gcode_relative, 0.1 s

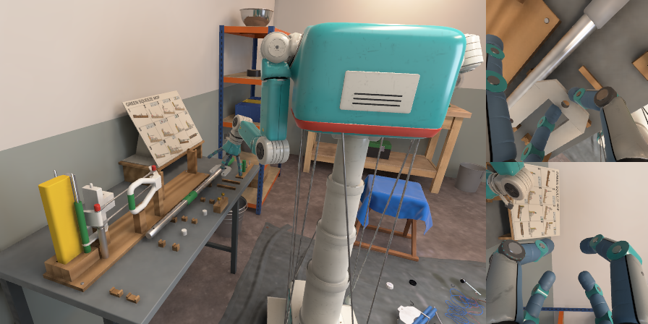R 308 125 433, 3 100 -2, 71 0 70, 42, tips 0 -28 123, 28 0 123, 0 28 123, -28 0 123. L 246 468 90, 3 34 -94, 97 -23 -5, 15, tips 0 11 123, 83 0 119, 0 -17 123, -81 0 120. Base. Camera -920 295 584, 93 7 -37, 9 -99 4

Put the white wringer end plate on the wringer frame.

T1 G91 G1 X0.0 Y0.0 Z0.0 A0.0 B0.0 C0.0 S42.1
T2 G91 G1 X-12.2 Y16.7 Z13.3 A0.0 B0.0 C0.0 S0.0
T2 M100 (index) -1.2 0.0 0.5
T2 M100 (ring) 1.9 0.0 0.9
